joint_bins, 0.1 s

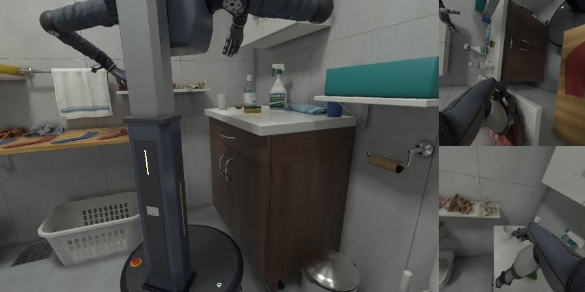R joints 74 59 -66 141 59 -68 81, 421 -92 1174, 1 42 -91, 98 16 8, 96, tips 15 -11 123, 21 102 125, 4 104 125, -13 105 122, -28 104 103. L joints 109 99 -127 88 131 -57 -128, 415 539 1003, 50 11 -86, -4 99 10, 0, tips 17 -39 107, 19 -51 108, 7 -44 63, -10 -41 57, -22 -41 52. Torso joints 809. Base. Camera -710 -427 1000, 91 31 -26, 31 -95 -3

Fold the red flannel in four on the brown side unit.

128 128 128 128 128 128 128 255 128 128 128 128 128 128 128 128 128 128 128 128 128 128 128 128 129 130 129 126 128 131 0 128 128 128 128 128 128 128 128 128 127 128 128 128 128 128 128 128 128 128
